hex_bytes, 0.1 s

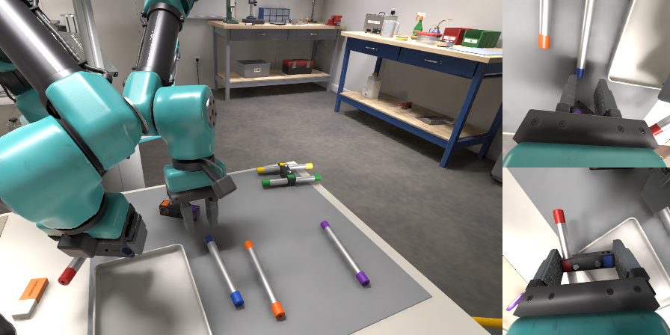R -202 328 349, 1 89 45, 100 0 -3, 80. L -76 347 422, 8 98 -19, -91 0 -41, 31. Camera 398, 2 49 87, 100 -4 0

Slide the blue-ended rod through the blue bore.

80080080080080080041980B7EE80A800800800AC6
